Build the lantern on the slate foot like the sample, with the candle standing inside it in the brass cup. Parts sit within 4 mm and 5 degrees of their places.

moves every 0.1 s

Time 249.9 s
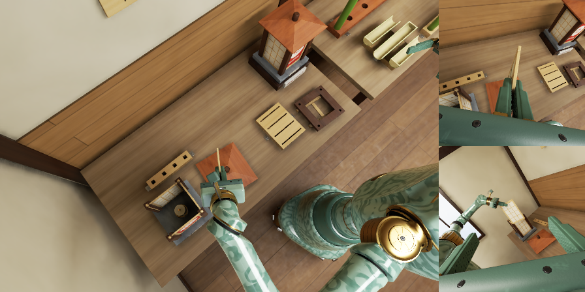C572 R645661360404507471475535590110e750702355 L498692291493567574599498512004e543667192

L451500468500485501500
L451500468500485501500e500501500
L451500468500485501500e497503503
L451500468499485501500
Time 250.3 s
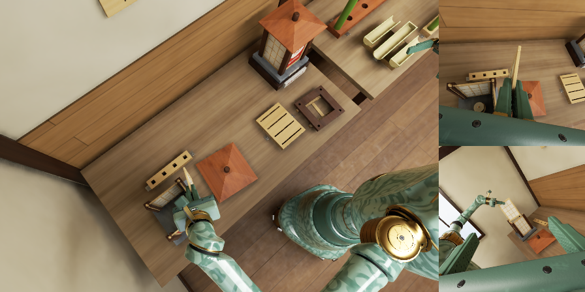C572 R645661360404507471475535590110e750702355 L476692277476567571594499533004e543667192

L451500468499485501500
L452500468500486501500
L454499469500486502500
L458500472499487502500
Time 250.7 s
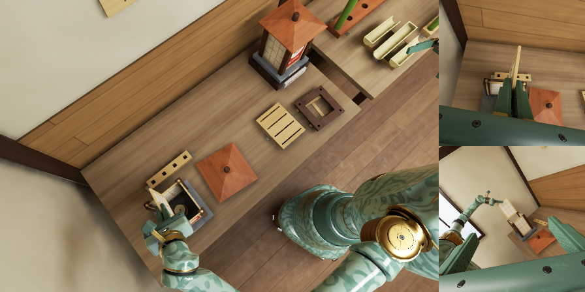C572 R645661360404507471475535590110e750702355 L455692264462567564585500552004e540666196

L469500479499490501500
L480501487500493500500
L490503494
L497505499500499501500
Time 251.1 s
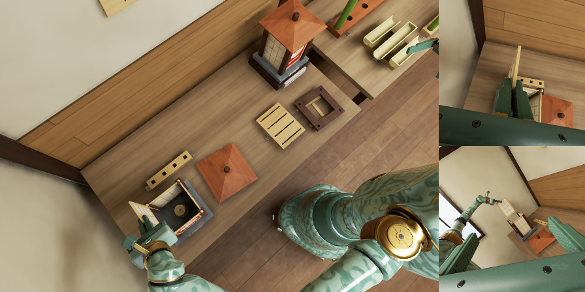C572 R645661360404507471475535590110e750702355 L445693257455567559579500561004e537666200

L500504500
L501501500
hold
hold
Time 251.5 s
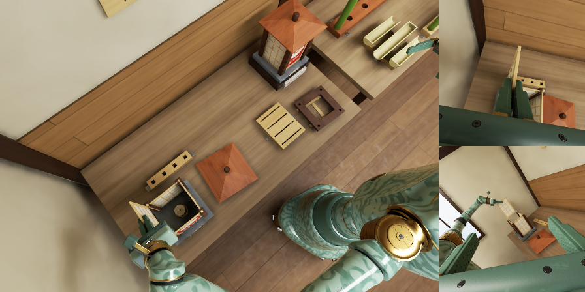C572 R645661360404507471475535590110e750702355 L445694257454567559579501561004e538666199

hold
L500501501
L500504501500500499500
L500505501
L500505501
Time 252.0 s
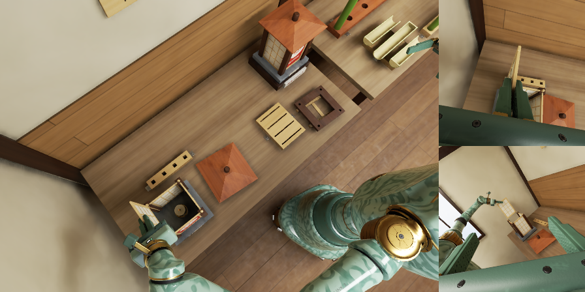C572 R645661360404507471475535590110e750702355 L445696258455567559579500561004e537667200

L500505500
L501505500
L501505499
L500505500
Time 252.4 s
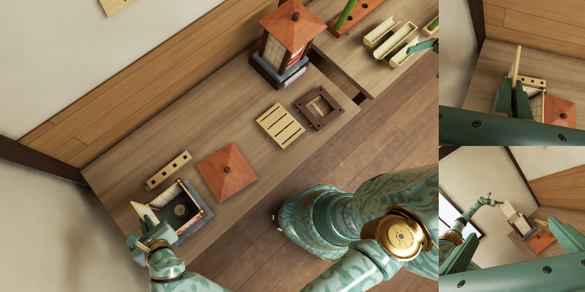C572 R645661360404507471475535590110e750702355 L445698258455567559579500561004e538667200

L500505500
L500505500
L501505499
L501505499
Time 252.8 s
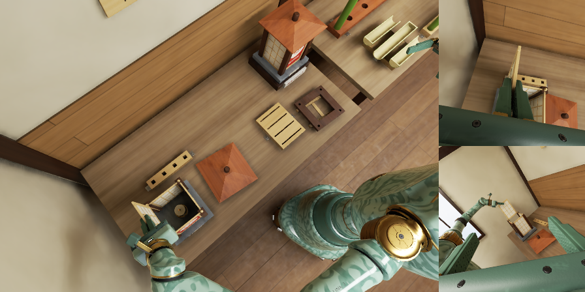C572 R645661360404507471475535590110e750702355 L445701258455567559579500561004e538667199

L500503500
hold
hold
hold
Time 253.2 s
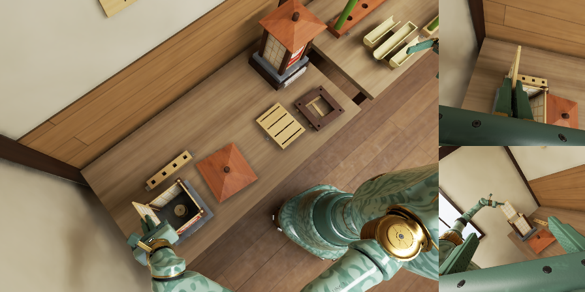C572 R644661360404507471475535590110e750702355 L445702258455567559579500561004e537667200

L501509499e500505499
L501520499
L500528500
L500534500
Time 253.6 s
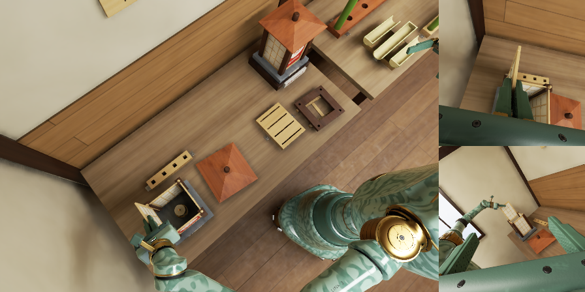C572 R645661360404507471475535590110e750702355 L445709258455567559579500561004e538669199

L501537500
L501538499
L500538499
L500537499
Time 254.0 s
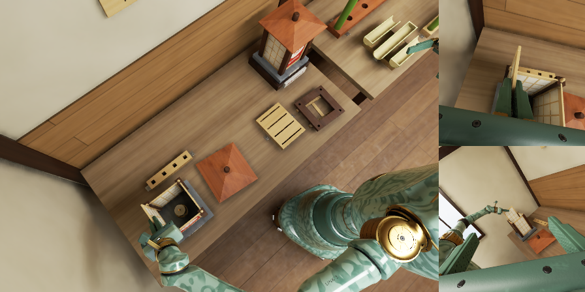C572 R645660360404507471475535590110e750702355 L445726258455567559579500561004e536672202

L501537500
L501537500
L500534500
L500529499
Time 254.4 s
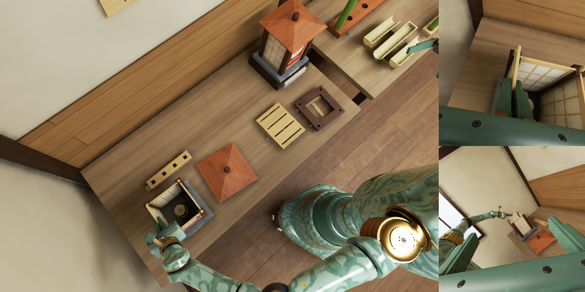C572 R645660360404507471475535590110e750702355 L445742258455567559579500561004e533674208

L500520499
L500512499
L501508499
L500506500
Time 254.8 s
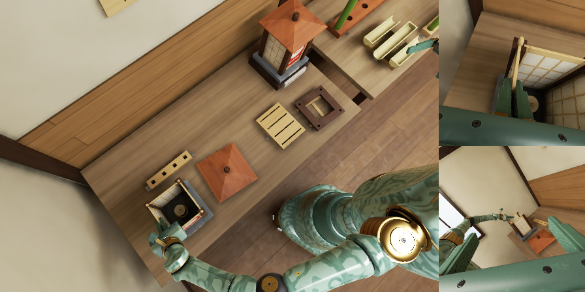C572 R645661360404507471475535590110e750702355 L445749257455567559579500561004e531675212

L500504500
hold
hold
hold
hold
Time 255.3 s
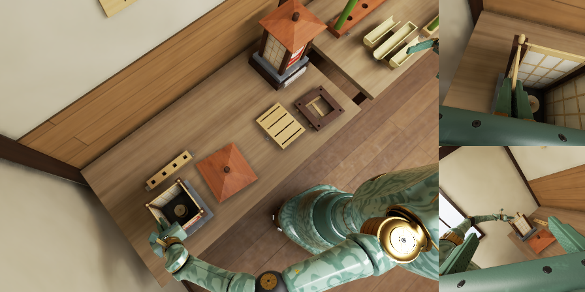C572 R645661360404507471475535590110e750702355 L445750257455567559579500561004e531675213

hold
hold
L501501501
hold
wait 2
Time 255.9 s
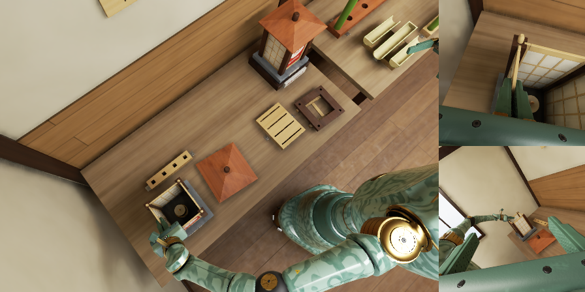C572 R645661360404507471475535590110e750702355 L445750257454567559579500561004e531675213

L500500500500500500500
hold
hold
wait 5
L500500500500500500526
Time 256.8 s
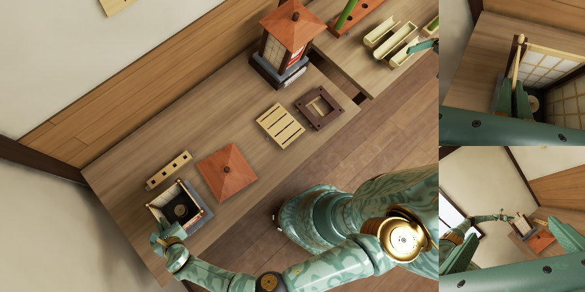C572 R645660360404507471475535590110e750702355 L445750257454567559579500561004e531675213

hold
hold
hold
hold
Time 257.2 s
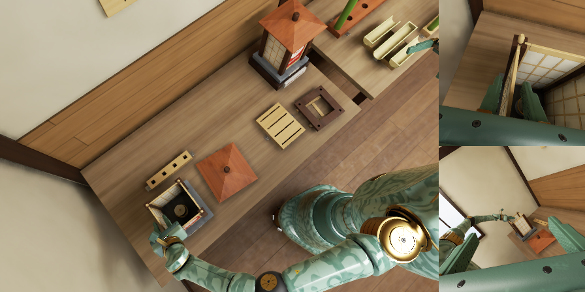C572 R645661360404507471475535590110e750702355 L445750258454567559579500561030e531675213

L501493499
L502484499500500499500
L503473497
L503463496500500500532
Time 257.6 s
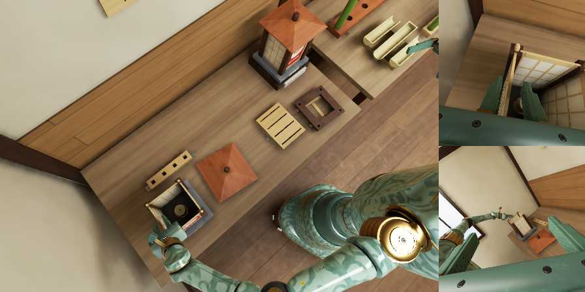C572 R644661360404507471475535590110e750702355 L446742257455567559579499561030e533674207

L513468503500503500500
L528484516500507500500
L539496526500510500500
L545500531500512500500
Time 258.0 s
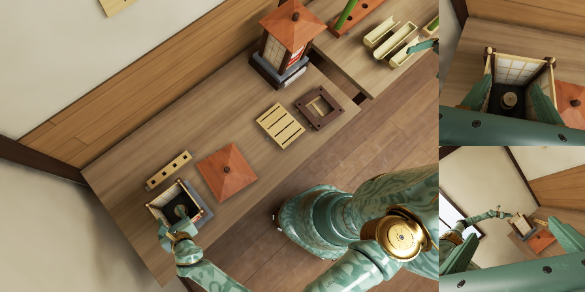C572 R645661360404507471475535590110e750702355 L459735264461567563585500553062e538671198

L547500533500513500500
L548500533500513499500
L549501533500512499500
L549501533500512500500
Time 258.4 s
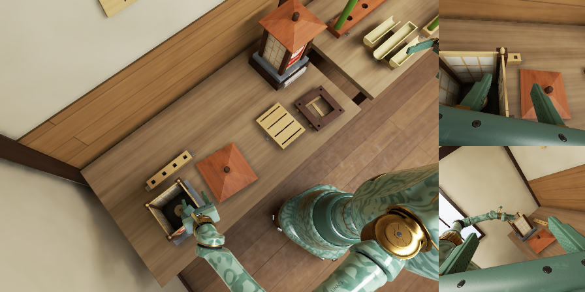C572 R645661360404507471475535590110e750702355 L480735278473568569593500537062e541667195

L549501532500513500500
L549501532499513499500
L549501532499513499500
L548500532500513499500
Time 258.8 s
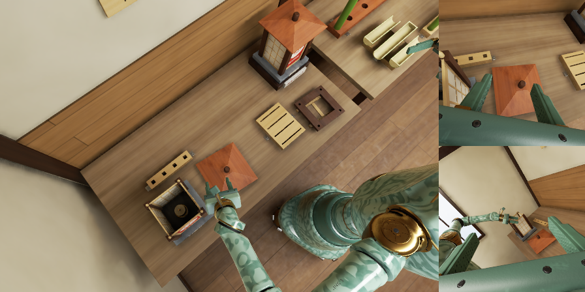C572 R645661360404507471475535590110e750702355 L501736292487568572598500518062e540664196

L548499532500512499500e493501510
L548500532500512499500
L548500532500512500500
L548499532500512500500
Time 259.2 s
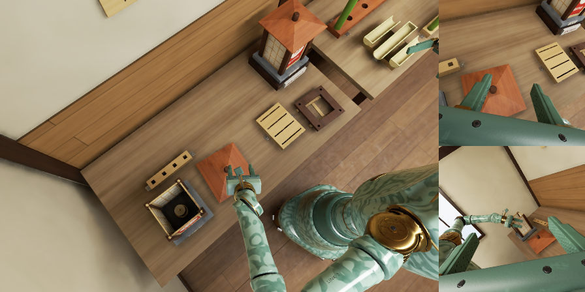C572 R645661360404507471475535590110e750702355 L522736305500569573600500500062e537665201

L548500532500512500500
L548503531500512500500
L548506530500512499500
L547508530500512499500
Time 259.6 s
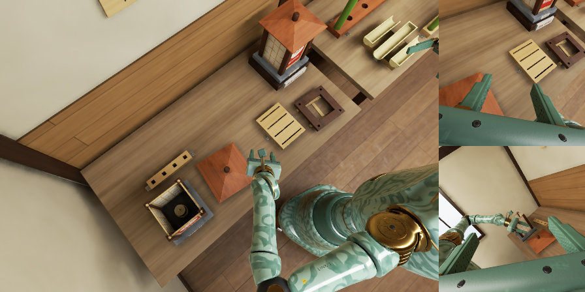C572 R645661360404507471475535590110e750702355 L543737318513569571598499482062e531670211

L547512530499512500500
L546514530500512501500
L546515529500512500500e492523540
L545515528500512500500
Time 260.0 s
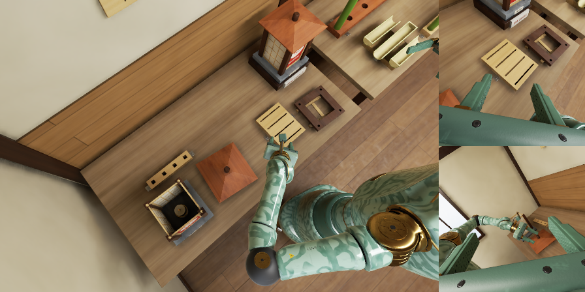C572 R645660360404507471475535590110e750702355 L563744331526569567594499465062e527681227

L545515529500511500500
L546516528499511500500
L545515528500511500500
L545515528500511500500e508520547
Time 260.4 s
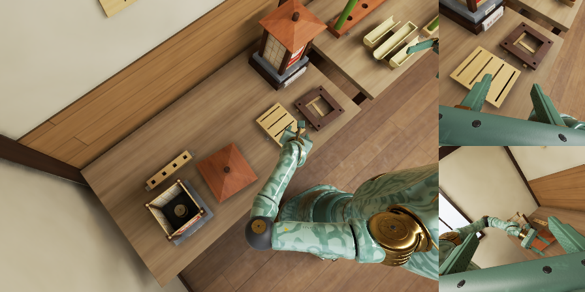C572 R645661360404507471475535590110e750702355 L583751343537570562586499450062e528692246

L545516528500512500500e511517548
L545515528500512501500e515516548
L545515528500511501500
L544515528500511500500
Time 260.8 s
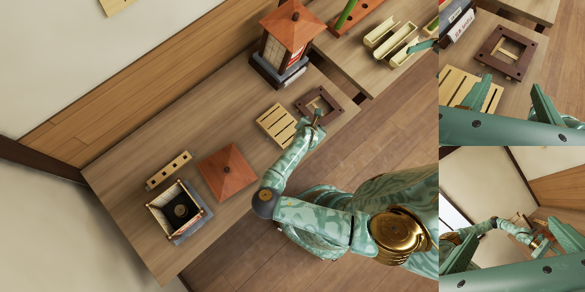C572 R645661360404507471475535590110e750702355 L604758355547570554576500435062e535700267

L544515527500511500500
L544515527500511500500
L544517527500511500500
L542520527500511500500
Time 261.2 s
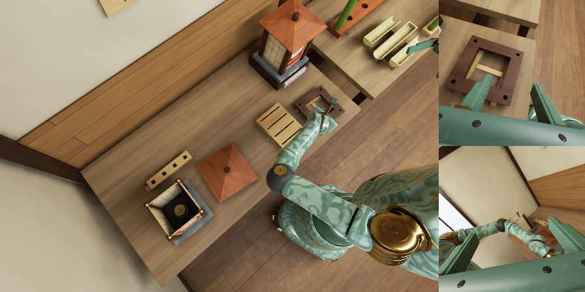C572 R645661360404507471475535590110e750702355 L623765367555570545564499423062e548705286

L534527522500509500500
L524536516500506500500
L513535508500503500500
L504527503
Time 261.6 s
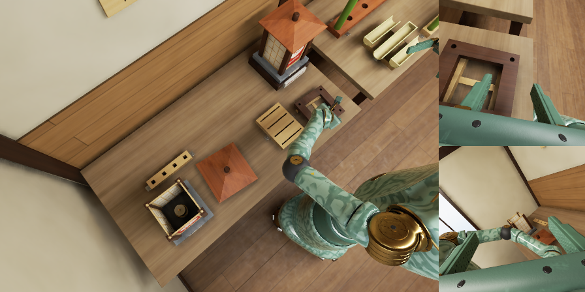C572 R645661360404507471475535590110e750702355 L633779373559570540557499418062e563712295

L499517500
hold
L499501500500500501500
hold
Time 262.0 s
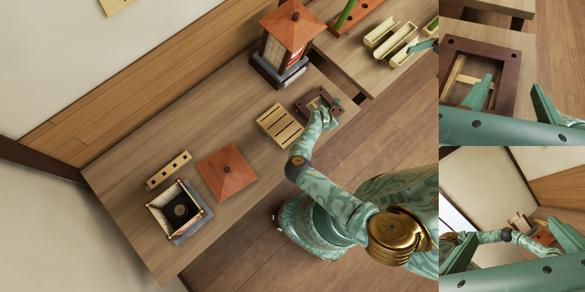C572 R645661360404507471475535590110e750702355 L633782373559571540557499418062e566714295

L500500500500500500500
L501505501
L504513503
L506520504
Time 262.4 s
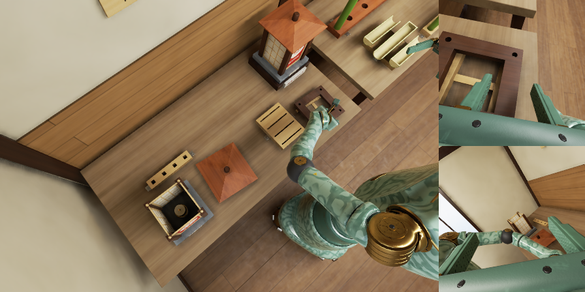C572 R645661360404507471475535590110e750702355 L634786374559570540557499418062e568716295

L507523505501500500500
L507523505
L506519504
L504513502
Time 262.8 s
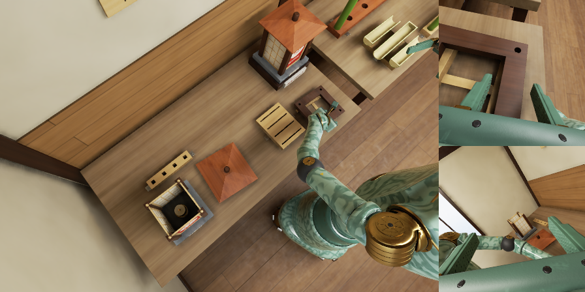C572 R645661360404507471475535590110e750702355 L637795376559570540557499418062e578721296

hold
hold
L500499500500500500460
L500500500500500500460
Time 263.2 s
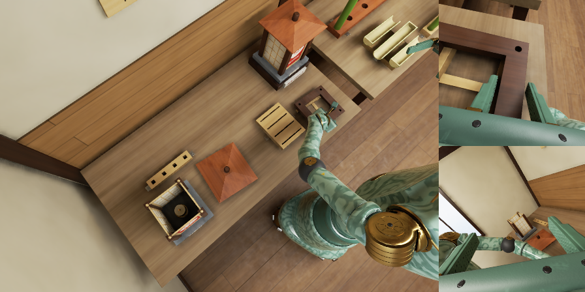C572 R645661360404507471475535590110e750702355 L637796376559570540557500418045e580722296

L501500500500499500460
L500500499500499500490
L500500499500500500490
L500493500500500500490
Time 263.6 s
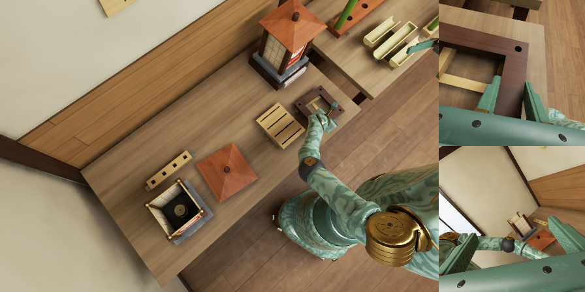C572 R645661360404507471475535590110e750702355 L637796376559570540557499418035e580722296

L500483500
L495471498501499501500
L487462493501497500500
L476462486500494500500
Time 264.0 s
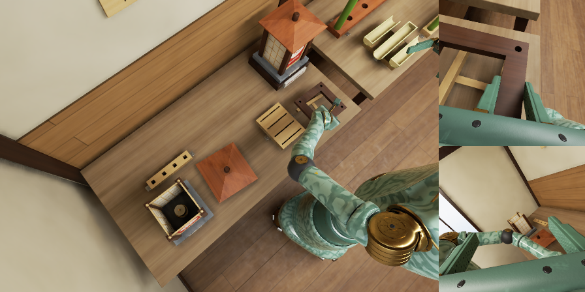C572 R645661360404507471475535590110e750702355 L633783374557570543561500420035e569716296

L466468479500491500500
L460471475500489499500
L458472474500488499500
L458473475500488500500
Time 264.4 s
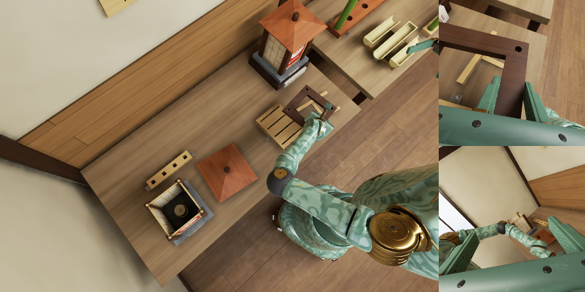C572 R645661360404507471475535590110e750702355 L616771364548570552573499432035e549709284

L458473476501488500500
L458473476501488500500
L457473475500488500500
L457473475500488500500
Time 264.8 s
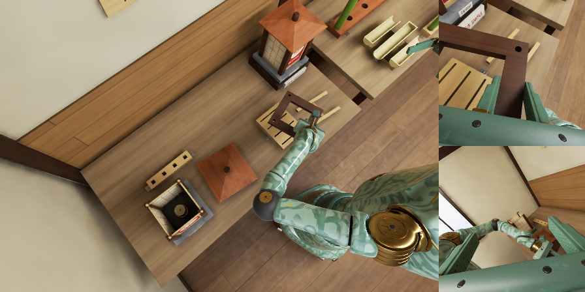C572 R645661360404507471475535590110e750702355 L597759354538570560585500447035e537704266

L457473475500488500500e480478460
L457474475500489500500
L457474475500489500500
L456473475500488501500
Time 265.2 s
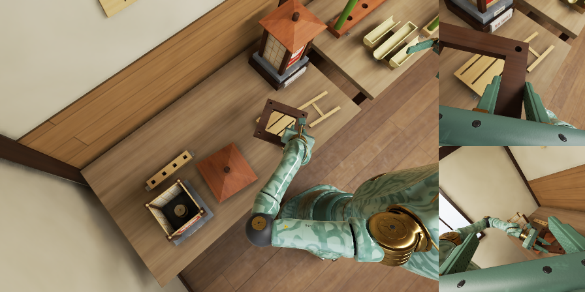C572 R645661360404507471475535590110e750702355 L579748343527570566593499462035e529694248

L456473475500487501500
L456474475500488500500
L455476474500488500500
L454479473501487501500
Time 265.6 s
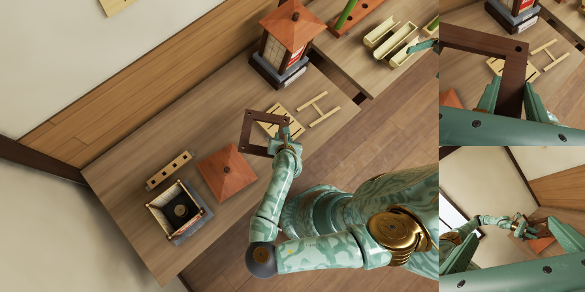C572 R645661360404507471475535590110e750702355 L562739334517571569598499478035e527683230

L453484472500487501500
L452489471500487500500
L451495470500486500500
L451498470500486501500
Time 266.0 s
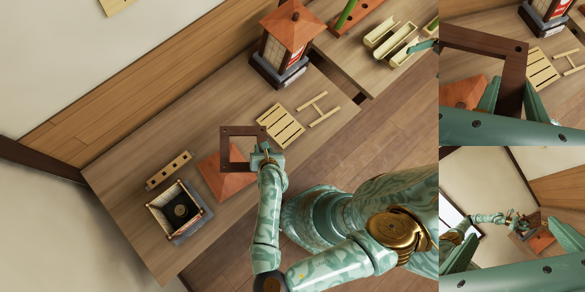C572 R645661360404507471475535590110e750702355 L538734320500570571600499501035e530672215

L451499470500486501500
L452499470500486501500
L452499470500486501500e510489482
L451499469500486501500e510492484
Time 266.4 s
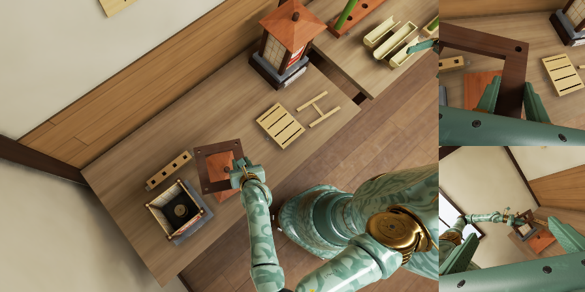C572 R645660360404507471475535590110e750702355 L517734308485570570598499522035e534665205

L451499469500487501500
L452500469499487500500
L452499469499486501500
L452498469500486501500
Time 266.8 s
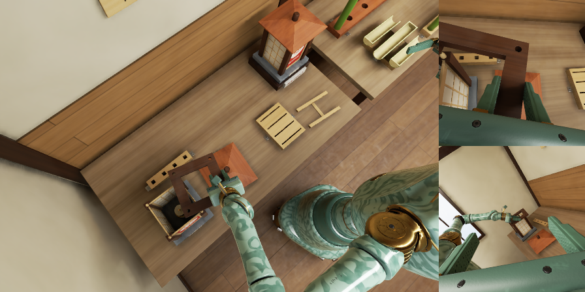C572 R645661360404507471475535590110e750702355 L495734295471571565591499541035e537662201

L451499468500486501500
L454499470500487501500
L458499472500488501500
L467499478499490501500
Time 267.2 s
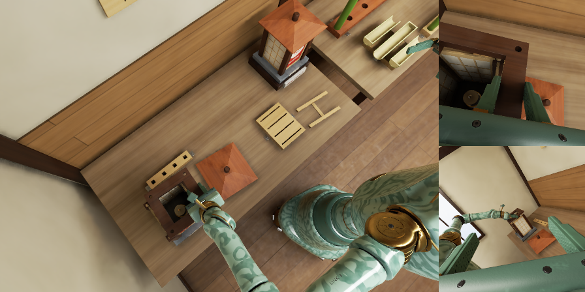C572 R644661360404507471475535590110e750702355 L476734283460570559582499557035e538661200

L479500486499493500500
L489502493
L497505498
L500504499500500501500
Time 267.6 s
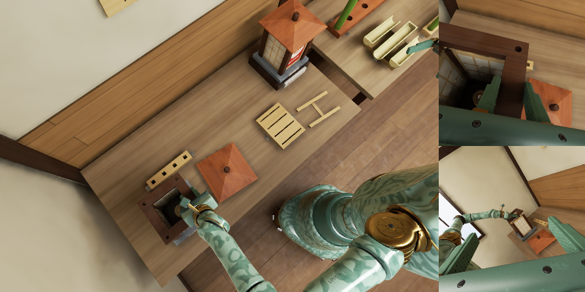C572 R644661360404507471475535590110e750702355 L472736280457571556579499561035e537662201

hold
hold
L500499500
hold
L500500500
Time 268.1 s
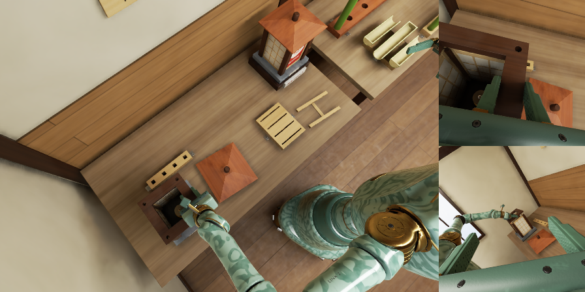C572 R644661360404507471475535590110e750702355 L472736280457570556579500561035e537662201

L501502499
L501504499
L500504500499500501500
L500504500
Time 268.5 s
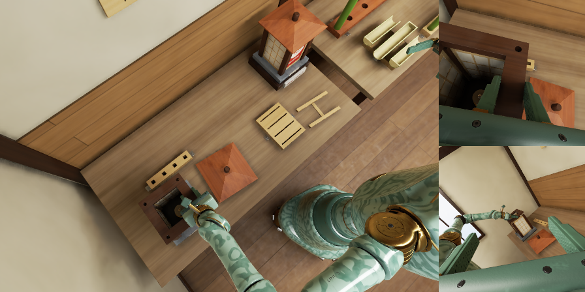C572 R644661360404507471475535590110e750702355 L472738280457571556579500561035e537662202

L500505499
L500505499
L500505499
L500505500
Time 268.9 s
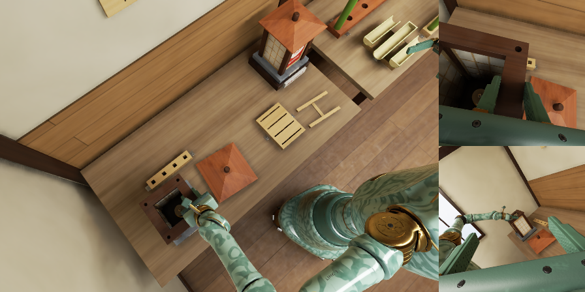C572 R644661360404507471475535590110e750702355 L472740280457571556579501561035e536663203

L500505500
L500504499
L500504499
L500504499
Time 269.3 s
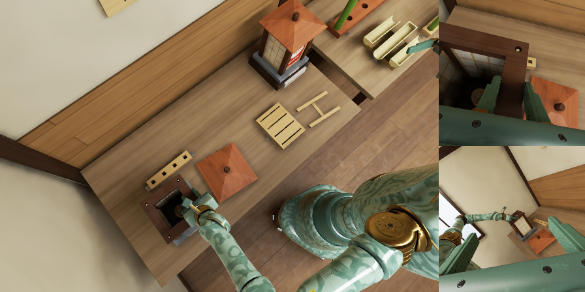C572 R645660360404507471475535590110e750702355 L472742280457570556579500561035e535664203

hold
L500500500
hold
L500500499
